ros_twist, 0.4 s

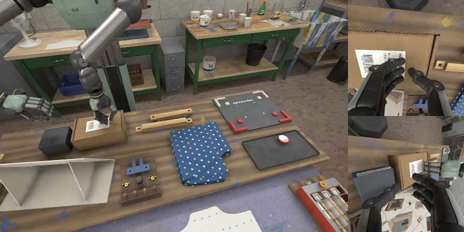R 567 -231 187, -2 70 -71, -2 71 70, 28, tips 0 -24 145, 23 22 147, 0 22 146, -23 23 147. L 574 16 108, 1 3 -100, -1 100 3, 6, tips 0 13 145, 23 -11 146, 0 -11 147, -23 -11 147. Base. Camera 1235 211 717, -69 15 -71, 23 97 -1

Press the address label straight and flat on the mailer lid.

right_twist: {linear: {x: -0.001, y: -0.001, z: 0.001}, angular: {x: 0.00, y: 0.00, z: 0.00}}
right_gripper: {position: 0.028}
right_thumb: {thumb_x: 0.000, thumb_y: 0.000, thumb_z: 0.000}
right_index: {index_x: 0.000, index_y: 0.000, index_z: 0.000}
right_middle: {middle_x: 0.000, middle_y: 0.000, middle_z: 0.000}
right_ring: {ring_x: 0.000, ring_y: 0.000, ring_z: 0.000}
left_twist: {linear: {x: 0.019, y: -0.003, z: -0.037}, angular: {x: 0.00, y: 0.00, z: 0.00}}
left_gripper: {position: 0.007}
left_thumb: {thumb_x: 0.000, thumb_y: 0.000, thumb_z: 0.000}
left_index: {index_x: 0.000, index_y: 0.000, index_z: 0.000}
left_middle: {middle_x: 0.000, middle_y: 0.000, middle_z: 0.000}
left_ring: {ring_x: 0.000, ring_y: 0.000, ring_z: 0.000}
cmd_vel: {linear: {x: 0.000, y: 0.000}, angular: {z: 0.000}}
